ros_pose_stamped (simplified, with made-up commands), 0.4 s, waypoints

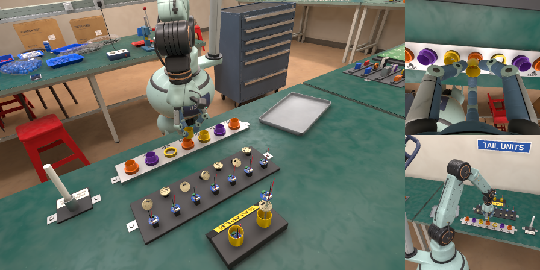R 348 -205 79, 1 1 -100, -47 -88 -1, 25, tips 0 -19 147, 18 10 146, -19 11 146. Base. Camera 853 -441 439, -72 40 -57, 54 84 -9
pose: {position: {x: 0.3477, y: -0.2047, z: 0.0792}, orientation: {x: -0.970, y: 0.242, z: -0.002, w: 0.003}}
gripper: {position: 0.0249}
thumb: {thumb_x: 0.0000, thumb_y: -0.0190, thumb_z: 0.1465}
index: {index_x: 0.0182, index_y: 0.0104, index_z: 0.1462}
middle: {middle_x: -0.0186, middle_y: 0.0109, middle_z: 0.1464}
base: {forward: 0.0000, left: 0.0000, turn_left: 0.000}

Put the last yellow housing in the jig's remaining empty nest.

pose: {position: {x: 0.3390, y: -0.2705, z: 0.0643}, orientation: {x: -0.966, y: 0.258, z: -0.003, w: -0.002}}
gripper: {position: 0.0105}
thumb: {thumb_x: 0.0000, thumb_y: -0.0162, thumb_z: 0.1454}
index: {index_x: 0.0156, index_y: 0.0086, index_z: 0.1450}
middle: {middle_x: -0.0158, middle_y: 0.0089, middle_z: 0.1451}
base: {forward: 0.0001, left: 0.0000, turn_left: 0.000}
